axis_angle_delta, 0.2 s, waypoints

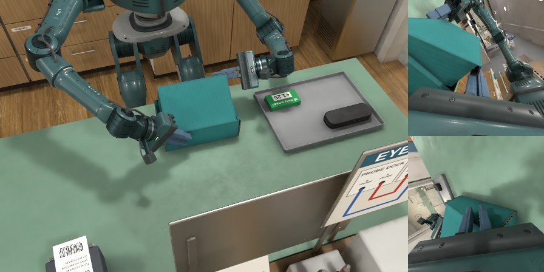R 581 -64 57, 0 77 -64, -3 -64 -77, 14. L 434 85 124, -18 -98 -12, -69 4 72, 2. Base. Camera 1222 -232 926, -58 20 -79, 33 94 0

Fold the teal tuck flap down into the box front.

right position: -0.1 0.0 0.0; rotation: -0.24 0.70 0.68 0.3
left position: 0.9 0.0 0.2; rotation: -0.07 -0.99 0.14 7.2; gripper: 0.0
